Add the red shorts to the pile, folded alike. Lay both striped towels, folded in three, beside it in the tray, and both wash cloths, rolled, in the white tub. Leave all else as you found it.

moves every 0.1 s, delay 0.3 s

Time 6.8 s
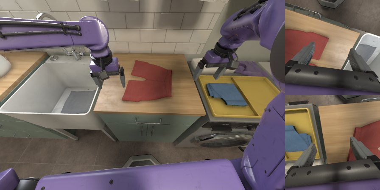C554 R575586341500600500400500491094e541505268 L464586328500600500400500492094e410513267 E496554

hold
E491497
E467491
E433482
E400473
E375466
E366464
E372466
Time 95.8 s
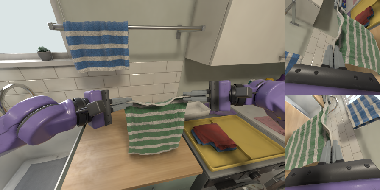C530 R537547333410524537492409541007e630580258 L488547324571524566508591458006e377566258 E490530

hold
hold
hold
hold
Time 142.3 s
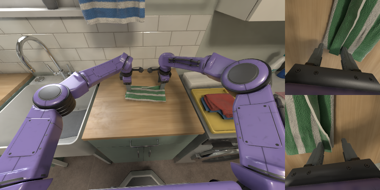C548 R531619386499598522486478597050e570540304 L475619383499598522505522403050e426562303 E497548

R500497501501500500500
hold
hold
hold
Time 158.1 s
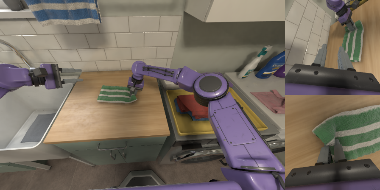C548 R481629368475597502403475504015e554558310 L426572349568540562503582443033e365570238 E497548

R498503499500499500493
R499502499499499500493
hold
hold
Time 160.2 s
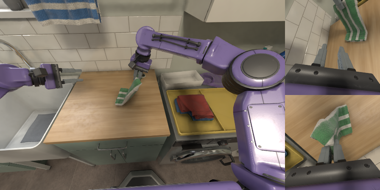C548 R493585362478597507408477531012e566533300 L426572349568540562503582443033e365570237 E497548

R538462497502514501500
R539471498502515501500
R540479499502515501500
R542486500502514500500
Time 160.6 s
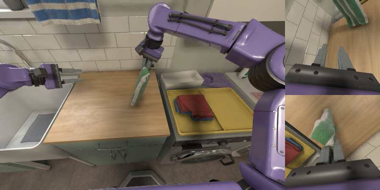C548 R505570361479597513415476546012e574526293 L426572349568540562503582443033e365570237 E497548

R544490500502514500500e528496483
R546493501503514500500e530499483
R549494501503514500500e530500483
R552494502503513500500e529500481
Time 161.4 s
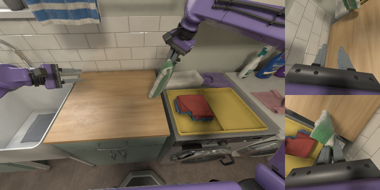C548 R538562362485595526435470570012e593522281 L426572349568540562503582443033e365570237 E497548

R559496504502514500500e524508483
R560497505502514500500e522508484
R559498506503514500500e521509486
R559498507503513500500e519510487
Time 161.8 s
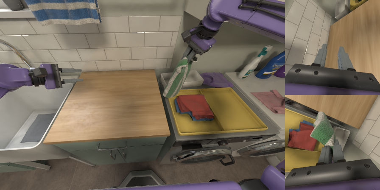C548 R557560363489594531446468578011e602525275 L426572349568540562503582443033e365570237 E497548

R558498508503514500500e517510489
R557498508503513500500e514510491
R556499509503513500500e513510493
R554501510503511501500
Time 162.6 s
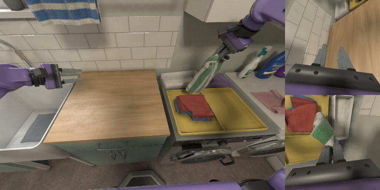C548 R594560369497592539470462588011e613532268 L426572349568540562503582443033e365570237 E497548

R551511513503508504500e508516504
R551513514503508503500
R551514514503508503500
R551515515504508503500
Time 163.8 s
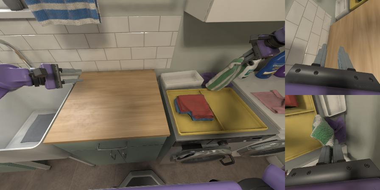C548 R635571380497589546493454588011e615542275 L426572349568540562503582443033e365570237 E497548

hold
hold
E495500
E474498
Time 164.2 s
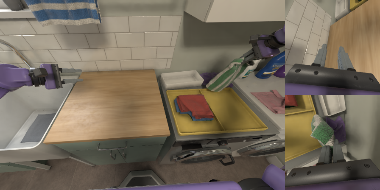C548 R635571380497588547494453588011e616542275 L426572349568540562503582443033e365570237 E497548

E443496
E414494
E401493
E410494
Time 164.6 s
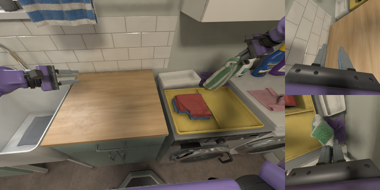C548 R622571391493588546486453587011e611542285 L416572342562540567508582443033e365570226 E492548

E438496
hold
hold
hold
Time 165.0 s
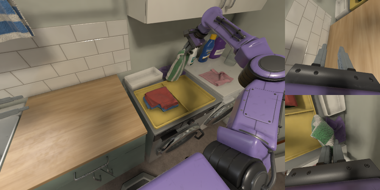C546 R555572424477588541455453576011e584542322 L381573304533540585528582450033e376571177 E471546

hold
hold
hold
R502505499
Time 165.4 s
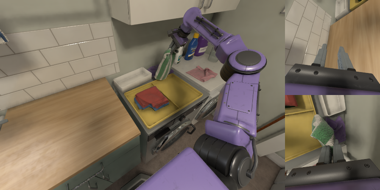C546 R546572427475588540452453574011e579542325 L378573298529540587530582451033e378571171 E468546

R504511497501500501500
R508519494502501502500
R511524492503501503500
R512527490503500503500e532522488
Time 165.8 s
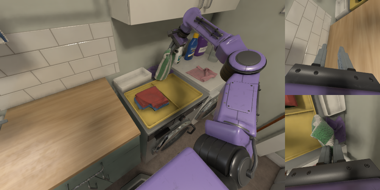C546 R546573426475588540452453574011e581543325 L378573298529540587530582451033e378571171 E468546

R512527489503500503500
R512526487503500502500
R512524486504500502500
R512523483504500502500
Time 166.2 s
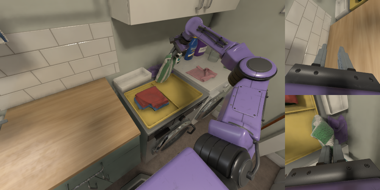C546 R550582423472586543454448572011e590549321 L378573298529540587530582451033e378571171 E468546

R512521481504500503500
R513519480504500503500
R514519479504500503500
R514518478504500503500e520551480
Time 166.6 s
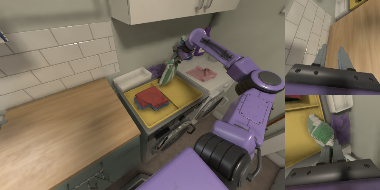C546 R554589418470583547455445570011e601559316 L378573298529540587530582451033e378571171 E468546

R514518477504500503500e516548478
R516517477504500503500
R517517477505500503500
R516518477505500503500
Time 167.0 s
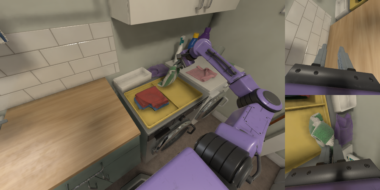C546 R559596410467579551457439567011e607576309 L378573298529540587530582451033e378571171 E468546

R514519478504500503500
R513520479504500503500
R512521480504500502500
R512522481504500502500
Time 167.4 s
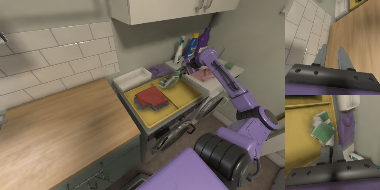C546 R564602403464575555459434563011e611590300 L378573298529540587530582451033e378571171 E468546

R512522482504500502500e496533473
R511523482504500503500e494533473
R511524483504500503500e493532472
R511524483504500503500
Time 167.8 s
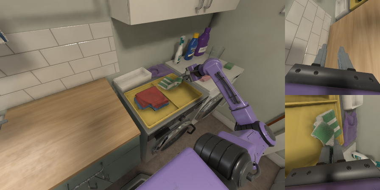C546 R568608397463572558461431561011e611601291 L378573298529540587530582451033e378571171 E468546

R511525483504500503500e495521470
R510525483504500503500e498513468
R510526484e501507468
R508522486503500502500e501504472
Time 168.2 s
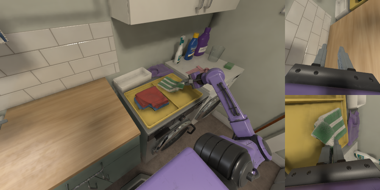C546 R571616392460568561463427557011e609611282 L378573298529540587530582451033e378571171 E468546

R507518489503500502500e501502478
R504511493
hold
hold
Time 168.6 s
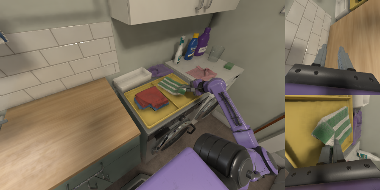C546 R574625386459565564465424554011e609613272 L378573298529540587530582451033e378571171 E468546

hold
R499502499
R499505496500500499500e503495496
R499510493499500499500e505493492
R499512491e506491490
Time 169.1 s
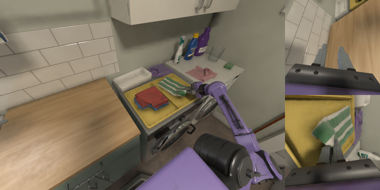C546 R575625386458564564465423554011e609613270 L378573298529540587530582451033e378571171 E468546

R499514490498500499500e505493489
R499515489e504493489
R498513490e504492490
R498510492499500500500e504492492
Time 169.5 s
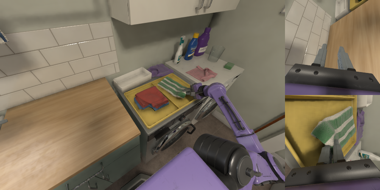C546 R574628384459565564465424555011e611611268 L378573298529540587530582451033e378571171 E468546

R499506495
hold
hold
hold
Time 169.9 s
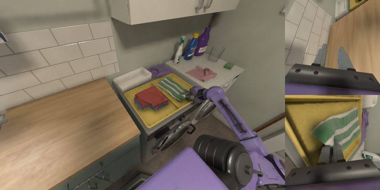C546 R574633381460567563464425556011e612608265 L378573298529540587530582452033e378571171 E468546

hold
R500500500500500499510
R501500500e503494500
Re504493499
hold
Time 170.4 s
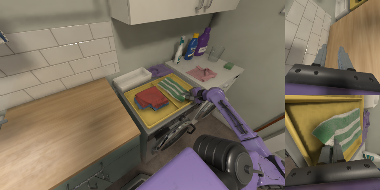C546 R574633380460567563464425556011e612608264 L378573298529540587530582451033e378571171 E468546

hold
R500500499
hold
hold
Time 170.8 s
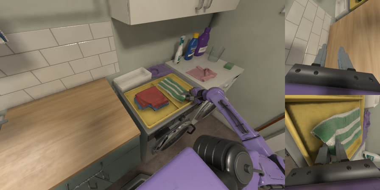C546 R574633380460567563464426556021e613606264 L378573298529540587530582451033e378571171 E468546

R500500500
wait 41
R500500499500500500509
R501499499e503494499
R501499498e504492497
hold
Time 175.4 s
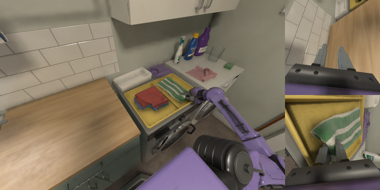C546 R574633380460567563464426556030e613606264 L378573298529540587530582452033e378571171 E468546

hold
hold
hold
hold
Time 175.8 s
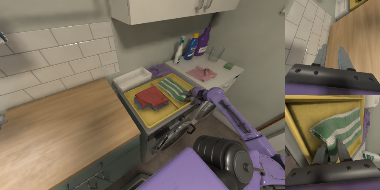C546 R574633380460567563464426556030e614604264 L378573298529540587530582451033e378571171 E468546

hold
R502498497
R504497494e503493493
R507494489e505487489
R508492487e507481486
R509489486e507479485
R508488486e504484486
R508487487e502489486
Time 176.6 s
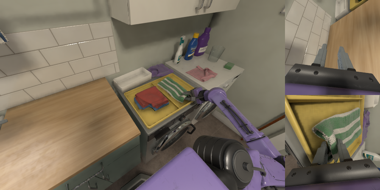C546 R576631377460567563464426556030e615601261 L378573298529540587530582451033e378571171 E468546

R508485488e500494487
R507483489
R506482490
R505483492
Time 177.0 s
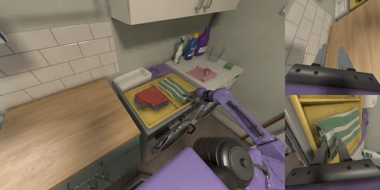C546 R579628373460567563464426556030e616597256 L378573298529540587530582452033e378571171 E468546

R504486494
R502491497
hold
hold
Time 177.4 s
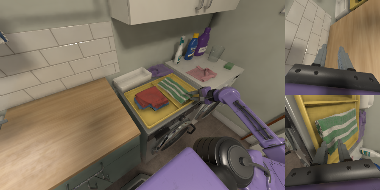C546 R581622370460567563464426556030e616595253 L378573298529540587530582452033e378571171 E468546

hold
R494491506500499501500
R488481512
R478468520499498501500e508488532
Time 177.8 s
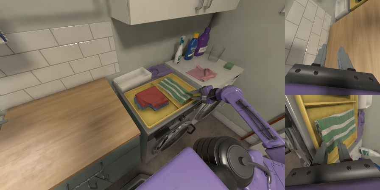C546 R581620369460567563464426556030e616594253 L378573298529540587530582452033e378571171 E468546

R470460525499498502500
R464455527499498502500
R461455526499498502500
R460457523499497502500
